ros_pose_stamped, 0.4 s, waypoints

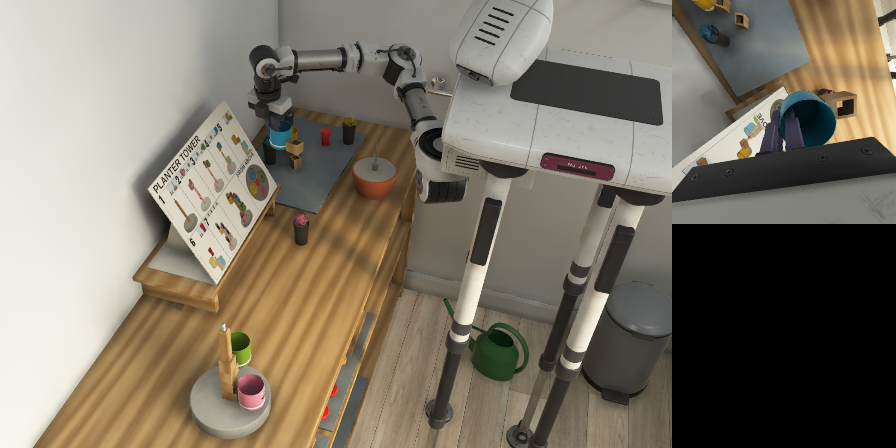R 717 -137 1077, -3 -14 -99, -96 29 -1, 6. Base. Camera 129 1384 2164, 19 -73 -66, -96 -29 4
pose: {position: {x: 0.7166, y: -0.1373, z: 1.0773}, orientation: {x: 0.596, y: -0.800, z: 0.045, w: 0.055}}
gripper: {position: 0.0055}
base: {forward: 0.0000, left: 0.0000, turn_left: 0.000}

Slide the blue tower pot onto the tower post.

pose: {position: {x: 0.7085, y: 0.0123, z: 1.0998}, orientation: {x: 0.629, y: -0.775, z: 0.043, w: 0.054}}
gripper: {position: 0.0003}
